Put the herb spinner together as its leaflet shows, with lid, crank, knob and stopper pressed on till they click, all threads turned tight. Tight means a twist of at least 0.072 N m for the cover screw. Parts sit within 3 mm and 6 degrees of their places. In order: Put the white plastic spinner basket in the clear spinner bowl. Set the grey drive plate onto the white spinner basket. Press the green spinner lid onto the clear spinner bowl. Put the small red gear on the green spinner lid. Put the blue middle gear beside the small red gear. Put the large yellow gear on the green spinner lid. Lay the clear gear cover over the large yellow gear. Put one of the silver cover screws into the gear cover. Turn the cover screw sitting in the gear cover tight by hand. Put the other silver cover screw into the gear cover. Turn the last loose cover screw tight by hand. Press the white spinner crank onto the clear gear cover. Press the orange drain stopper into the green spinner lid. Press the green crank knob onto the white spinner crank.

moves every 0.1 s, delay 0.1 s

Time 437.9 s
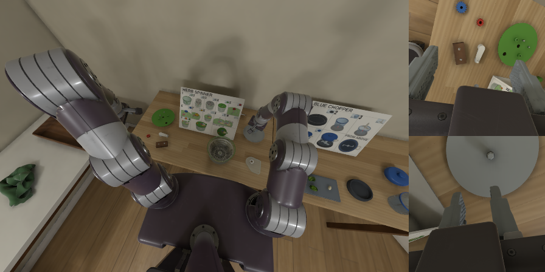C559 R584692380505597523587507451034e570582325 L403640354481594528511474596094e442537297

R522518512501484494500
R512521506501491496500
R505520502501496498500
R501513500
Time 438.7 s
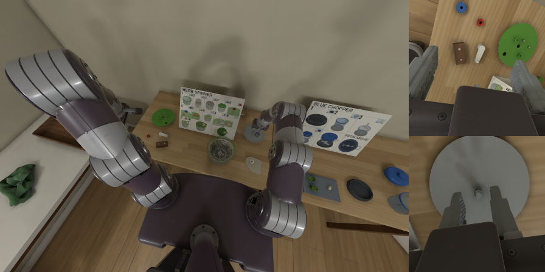C559 R592703385507597525596500472034e575595328 L403640354481594528511474596094e442537297

hold
R501505500
R502511501
R502513501
R501513500
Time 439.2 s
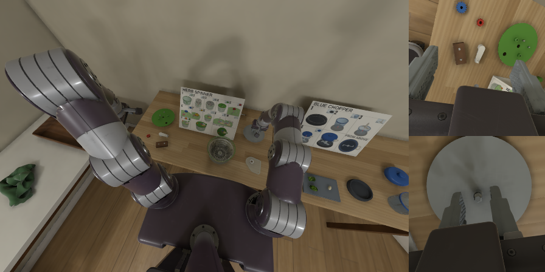C559 R592706386507597525596500472034e575598328 L403640354481594528511474596094e442537297

R500512499
R500511498
R500506498
hold
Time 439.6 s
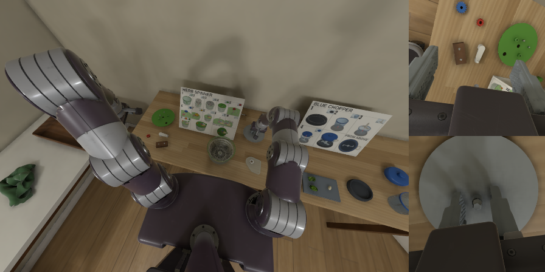C559 R592712386507597525596500472034e575604329 L403640354481594528511474596094e442537297

R500499499
hold
R500499499500500500466
hold
hold
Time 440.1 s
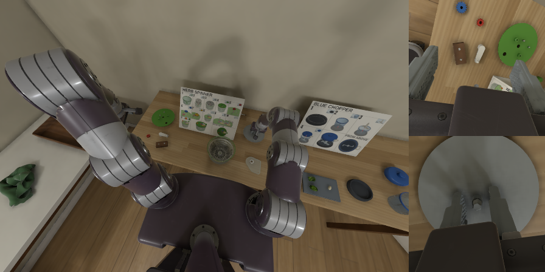C559 R592712386507597525596500472017e575604329 L403640354481594528511474596094e442537297

hold
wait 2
R501487500
R501474500
R500462500
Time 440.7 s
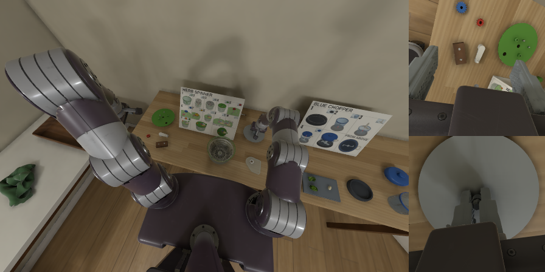C559 R592710386507597525596500472012e575602328 L403640354481594528511474596094e442537297

R500455499
R500453499
R500455499
R500464500
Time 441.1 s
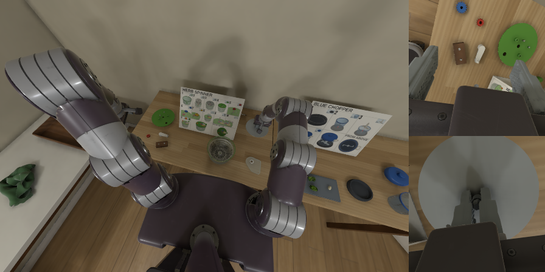C559 R592692386508596526596500472012e575587326 L403640354481594528511474596094e442537297

R501475500
R501487499
hold
hold
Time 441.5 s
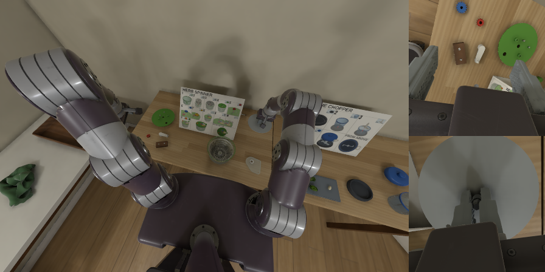C559 R592680386507597525596500472012e574579323 L403640354481594528511474596094e442537297

hold
R500498499 B497505494
B493514485
B489523475
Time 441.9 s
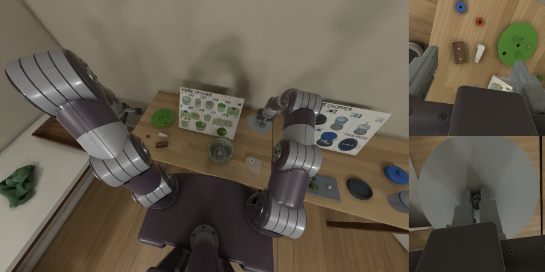C559 R592681385507597525596500472012e573578323 L402639354480594528511474596094e441537296

B484532465
B480540455
B478547448
B475553442
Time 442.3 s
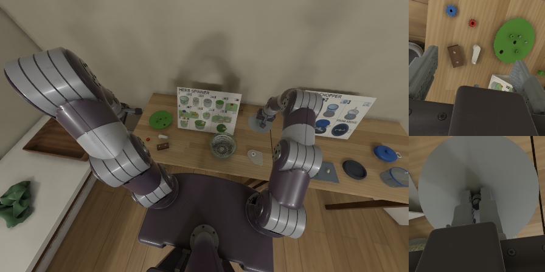C559 R592680386507597525596500472012e574578325 L402639354480594528511474596094e443537297

B474556438
B473559435
B473560435
B473559435
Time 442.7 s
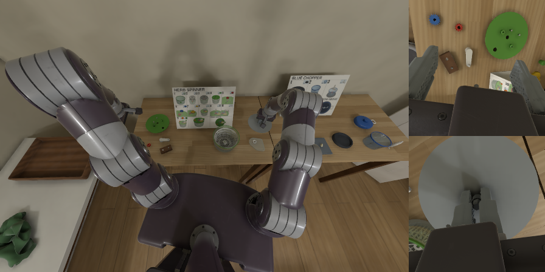C559 R592680386507597525596500472012e575578326 L403639354480594528511474596094e444537297

B474556439
B475553442
B478546449
B481538457
